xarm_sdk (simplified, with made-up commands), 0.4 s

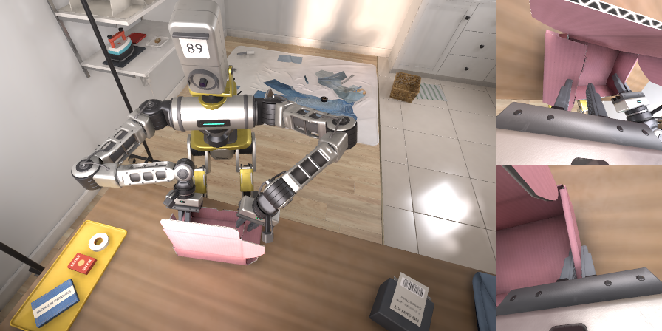R 402 -108 37, 46 -10 -88, -18 -98 2, 9. L 458 96 128, -8 -41 -91, -17 -89 42, 28. Base. Camera 834 91 850, -65 3 -76, 5 100 0
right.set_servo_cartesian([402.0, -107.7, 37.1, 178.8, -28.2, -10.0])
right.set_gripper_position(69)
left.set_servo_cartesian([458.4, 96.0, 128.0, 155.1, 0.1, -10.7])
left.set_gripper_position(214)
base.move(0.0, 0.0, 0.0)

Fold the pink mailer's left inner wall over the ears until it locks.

right.set_servo_cartesian([401.7, -109.2, 28.2, 177.0, -27.9, -9.7])
right.set_gripper_position(0)
left.set_servo_cartesian([470.8, 113.4, 136.3, 157.8, 0.2, -10.8])
left.set_gripper_position(394)
base.move(-0.1, 0.0, 0.0)
